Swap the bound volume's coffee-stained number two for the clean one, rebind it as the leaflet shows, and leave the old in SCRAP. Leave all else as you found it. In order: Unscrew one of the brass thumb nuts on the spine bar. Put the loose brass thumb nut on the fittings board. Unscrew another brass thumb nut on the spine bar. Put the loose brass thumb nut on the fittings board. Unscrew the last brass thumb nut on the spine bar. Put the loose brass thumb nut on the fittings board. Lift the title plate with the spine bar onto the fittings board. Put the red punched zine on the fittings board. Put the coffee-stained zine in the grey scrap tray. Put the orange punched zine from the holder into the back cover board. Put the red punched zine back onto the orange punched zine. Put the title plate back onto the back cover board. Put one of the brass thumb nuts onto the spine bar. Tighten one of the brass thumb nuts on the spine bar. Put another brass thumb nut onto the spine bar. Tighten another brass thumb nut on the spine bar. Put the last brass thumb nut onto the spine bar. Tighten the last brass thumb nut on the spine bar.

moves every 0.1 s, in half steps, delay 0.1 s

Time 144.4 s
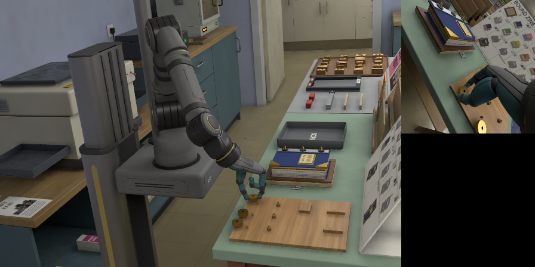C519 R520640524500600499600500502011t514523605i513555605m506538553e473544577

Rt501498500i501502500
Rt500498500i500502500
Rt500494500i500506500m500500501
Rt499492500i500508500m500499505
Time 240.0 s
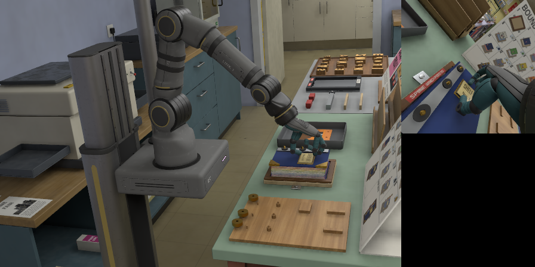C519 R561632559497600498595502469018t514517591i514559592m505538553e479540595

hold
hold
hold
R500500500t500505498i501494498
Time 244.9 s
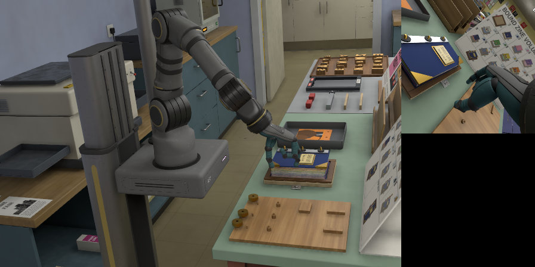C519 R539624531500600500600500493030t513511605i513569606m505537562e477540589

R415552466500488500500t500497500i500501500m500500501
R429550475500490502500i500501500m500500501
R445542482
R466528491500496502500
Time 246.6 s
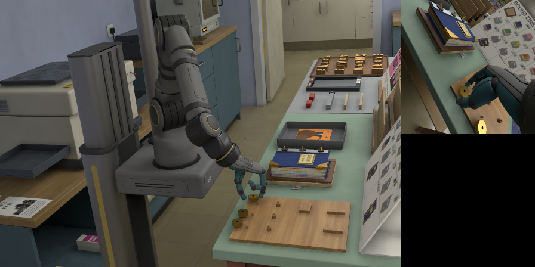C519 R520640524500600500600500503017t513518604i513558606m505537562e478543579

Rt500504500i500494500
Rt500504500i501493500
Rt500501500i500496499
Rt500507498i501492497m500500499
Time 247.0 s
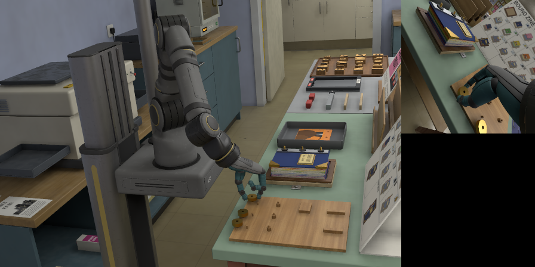C519 R520640524500600500600500503012t513521605i513554606m505537562e478544579

Rt501512497i502488495m500500497
Rt501515496i502487495
Rt501515496i502487496m500500497
Rm500500497
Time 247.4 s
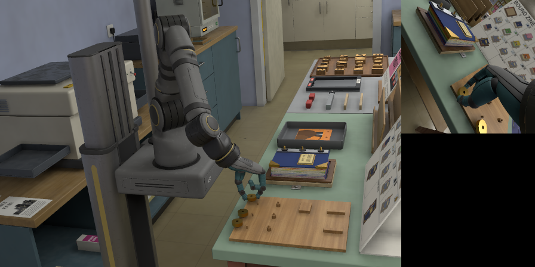C519 R520640524500600500600500503011t513521604i513552605m505537560e478544579

R502496500500498500500
R506480504500492500500m500500497
R514462511500480500500
R535440528500450500500
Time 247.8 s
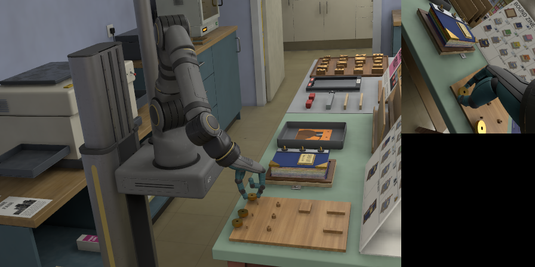C519 R520638524500600500600500505010t512522604i513552605m505537556e478543579

R558426547500414500500m500500498
R579422565500386500500
R591430576500370500500
R600448584500364500500m500501498
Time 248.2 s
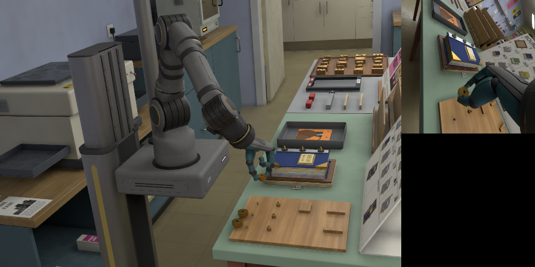C519 R529628532500600499588500547010t512522604i513552605m505537554e480543580

R606470589502362500500
R610486593502362500500
R612494595502362500500
R612498595500362500500
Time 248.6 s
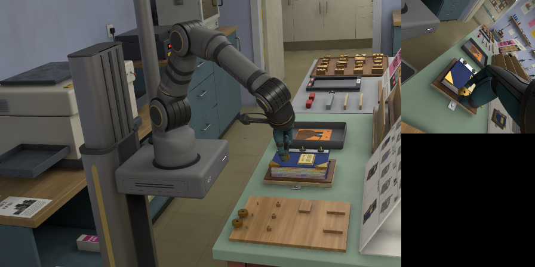C519 R545622545500600500533500594011t512522604i513552605m505538553e489548575

R612500595500364500500
R606500591500372500500
R597502582500382500500
R571508563500404500500t503514497
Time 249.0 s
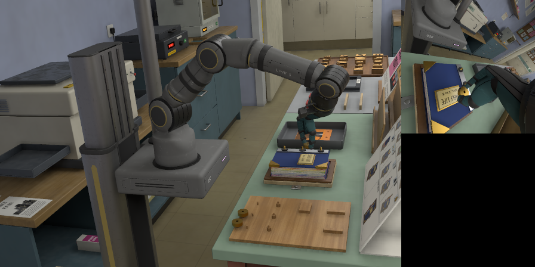C519 R563622560500600500461500592011t512522604i513552605m505538553e506559573

R546516540500430500500
R523514521500458500500
hold
hold
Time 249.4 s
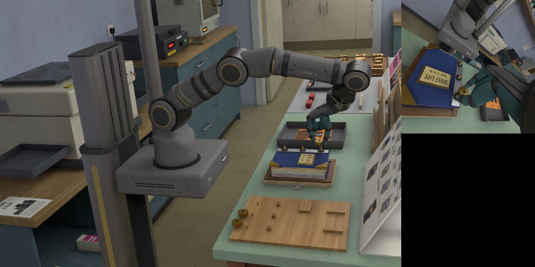C519 R570624567500600500429500571011t514522605i513552605m505538553e518570576

hold
hold
R500500496
R502502496
R502504494
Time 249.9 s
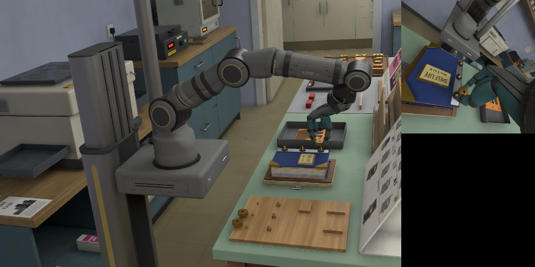C519 R570625567500600500428500570011t514522605i513552605m505538553e518571577

R502506496
R500506496
R500508498t500513496
hold
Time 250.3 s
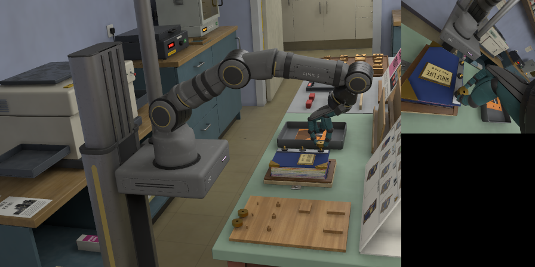C519 R571626566500600500428500570011t514522605i513552605m505538553e519572576

hold
hold
hold
R500500500500504500500
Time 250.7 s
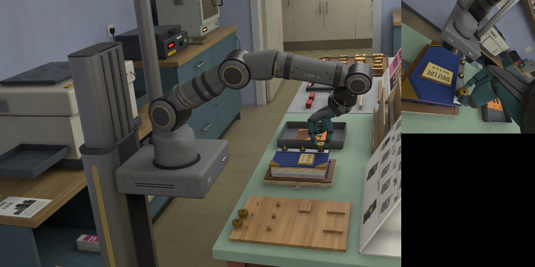C519 R571626566500600500428500570011t513522604i513552606m505538553e519572576

R500502500500508500500
R500504500500518500500
R500504498500530500500
R500504500500554500500
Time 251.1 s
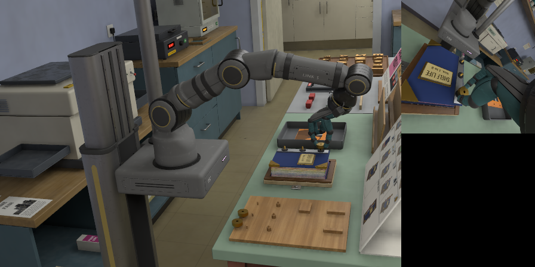C519 R571627566500600500432500573011t513522604i513553606m505538553e519571576

R502502500500578498500
R502502500500606498500e450442494
R504502498500626498500
R504500498502640500500
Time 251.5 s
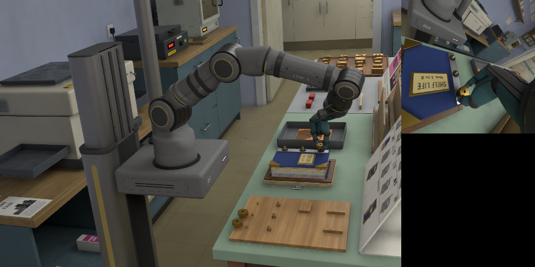C519 R571627566500600499468501595011t512522604i513552606m505538553e514566574

R504500498502646500500
R504500496502646500500
R504502496500648500500
R504502494500648500500
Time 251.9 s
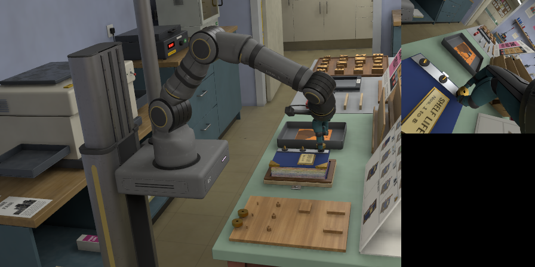C519 R572627566500600500544500590011t512522604i513552605m505538552e502554577

R502502494500648498500
R500502494500644498500
R498502492500640500500
R498502492500624500500t503514497
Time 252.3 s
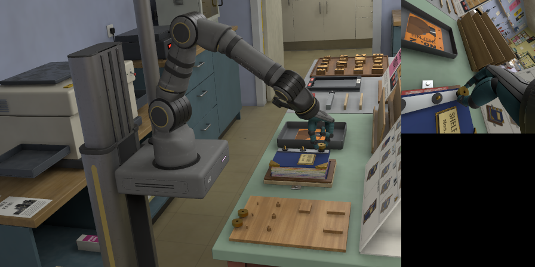C519 R572627566500600500595500532011t512522604i513552605m505538552e490544588

R498502494500604498500
R500502494498588498500
R500502496498578498500
R500502498498576500500
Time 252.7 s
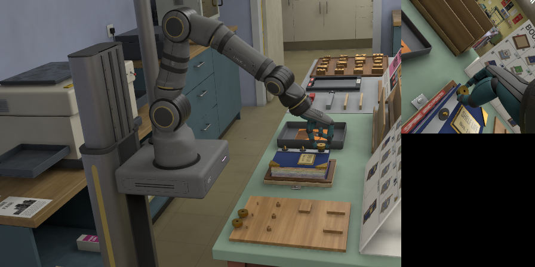C519 R572627565499600501597501475010t514523604i513553606m505538552e484541595

R500502498500576500500
R500502496498576500500e522504539
R500502494498584500500
R500500494496602502500
